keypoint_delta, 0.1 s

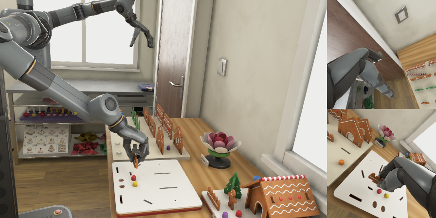R -66 431 814, 2 100 1, 98 -2 22, 1, tips 16 37 124, 24 54 125, 6 55 125, -13 42 57. L -115 84 1462, 0 100 0, -89 0 -47, 96, tips 17 13 122, 29 -106 123, 6 -107 125, -18 -107 121. Base. Camera 513, 2 29 96, 100 -8 0

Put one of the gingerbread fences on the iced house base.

R493500453504500500495501498t501512496i499493497m500496498r500499500 L500500500 B500500500
